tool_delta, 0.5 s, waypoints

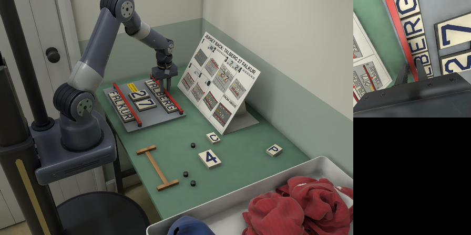R -55 881 1359, 0 100 0, -90 0 -44, 23. Base. Camera 925, 0 61 79, 100 0 0

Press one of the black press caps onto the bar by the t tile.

R491499468500500482512
